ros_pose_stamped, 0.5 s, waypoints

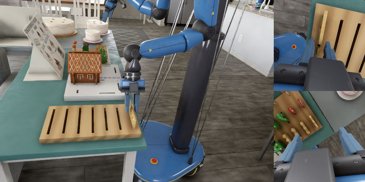R 414 -449 253, 28 -20 -94, -32 -94 10, 94. L 287 348 62, -3 34 -94, 100 9 0, 26. Base. Camera 378 1033 549, -13 -86 -50, -99 10 9
right_pose: {position: {x: 0.4137, y: -0.4492, z: 0.2532}, orientation: {x: 0.973, y: -0.152, z: 0.154, w: 0.077}}
right_gripper: {position: 0.0940}
left_pose: {position: {x: 0.2873, y: 0.3484, z: 0.0622}, orientation: {x: -0.665, y: -0.726, z: -0.116, w: 0.129}}
left_gripper: {position: 0.0259}
base: {forward: 0.0000, left: 0.0000, turn_left: 0.000}

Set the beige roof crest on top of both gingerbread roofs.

right_pose: {position: {x: 0.4138, y: -0.4492, z: 0.2532}, orientation: {x: 0.973, y: -0.152, z: 0.154, w: 0.077}}
left_pose: {position: {x: 0.2873, y: 0.3483, z: 0.0619}, orientation: {x: -0.665, y: -0.726, z: -0.116, w: 0.129}}
left_gripper: {position: 0.0080}
base: {forward: 0.0000, left: 0.0001, turn_left: 0.000}
